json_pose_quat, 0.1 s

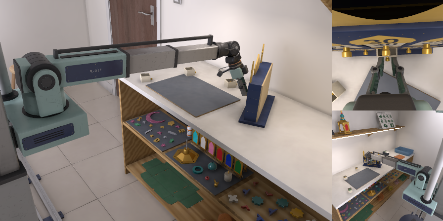R 967 -138 87, 21 -36 -91, -87 -49 0, 19. Base. Camera -218 -1088 801, 52 70 -49, 81 -59 1
{"arm": {"position": [0.967, -0.138, 0.087], "rotation": [0.107, 0.844, -0.491, 0.186], "gripper": 0.019}, "base": [0.000, 0.000, 0.000]}

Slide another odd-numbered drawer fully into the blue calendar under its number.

{"arm": {"position": [0.976, -0.152, 0.087], "rotation": [0.106, 0.844, -0.491, 0.185]}}
